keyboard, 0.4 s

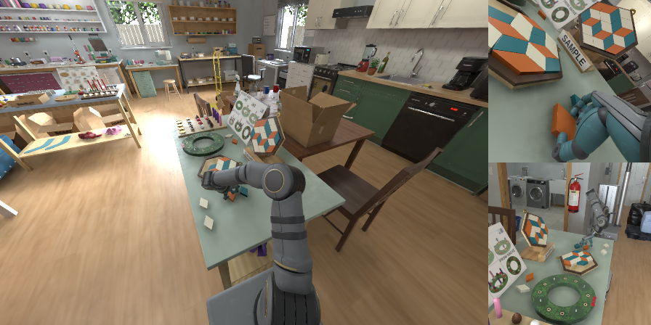R -61 636 526, 0 100 0, 72 0 69, 21, tips 14 15 91, 14 61 92, 6 37 59. Base. Camera 1449, 0 63 78, 100 0 0

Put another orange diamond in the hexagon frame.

> a8 r54 s2 x15 middle 0 0 -2
